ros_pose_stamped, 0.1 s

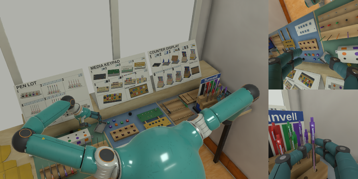R 331 -726 174, 77 -64 -1, -64 -77 0, 6, tips 0 -11 145, 12 11 147, -12 11 147. L 421 160 236, 1 -50 -87, 34 82 -47, 50, tips 0 34 145, 12 -33 147, -12 -32 146. Base. Camera -542 394 1259, 69 -35 -63, -45 -89 0
right_pose: {position: {x: 0.3307, y: -0.7261, z: 0.1744}, orientation: {x: 0.669, y: -0.239, z: 0.662, w: 0.238}}
right_gripper: {position: 0.0056}
right_thumb: {thumb_x: 0.0000, thumb_y: -0.0114, thumb_z: 0.1454}
right_index: {index_x: 0.0115, index_y: 0.0113, index_z: 0.1466}
right_middle: {middle_x: -0.0115, middle_y: 0.0112, middle_z: 0.1467}
left_pose: {position: {x: 0.4214, y: 0.1600, z: 0.2356}, orientation: {x: 0.163, y: 0.952, z: -0.255, w: 0.049}}
left_gripper: {position: 0.0496}
left_thumb: {thumb_x: 0.0000, thumb_y: 0.0340, thumb_z: 0.1452}
left_index: {index_x: 0.0115, index_y: -0.0329, index_z: 0.1466}
left_middle: {middle_x: -0.0115, middle_y: -0.0325, middle_z: 0.1462}
base: {forward: 0.0000, left: 0.0000, turn_left: 0.000}

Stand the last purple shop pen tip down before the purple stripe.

right_pose: {position: {x: 0.3448, y: -0.7388, z: 0.1673}, orientation: {x: 0.668, y: -0.237, z: 0.663, w: 0.243}}
right_gripper: {position: 0.0000}
right_thumb: {thumb_x: 0.0000, thumb_y: -0.0012, thumb_z: 0.1409}
right_index: {index_x: 0.0115, index_y: 0.0043, index_z: 0.1441}
right_middle: {middle_x: -0.0115, middle_y: 0.0036, middle_z: 0.1441}
left_pose: {position: {x: 0.4214, y: 0.1602, z: 0.2350}, orientation: {x: 0.163, y: 0.952, z: -0.255, w: 0.048}}
left_gripper: {position: 0.0498}
left_thumb: {thumb_x: 0.0000, thumb_y: 0.0337, thumb_z: 0.1454}
left_index: {index_x: 0.0115, index_y: -0.0323, index_z: 0.1465}
left_middle: {middle_x: -0.0115, middle_y: -0.0328, middle_z: 0.1463}
base: {forward: 0.0000, left: -0.0001, turn_left: 0.000}
